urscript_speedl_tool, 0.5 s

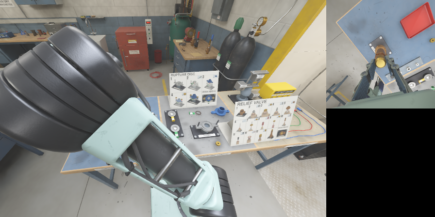R -300 456 352, 0 100 0, 20 0 98, 35. Base. Camera 1575, 0 72 70, 100 0 0

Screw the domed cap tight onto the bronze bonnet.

speedl(in_tool([0.000, -0.001, 0.000, 0.00, 0.00, -0.21]), a=5)
rq_move(168)
set_base([0.000, 0.000, 0.000])
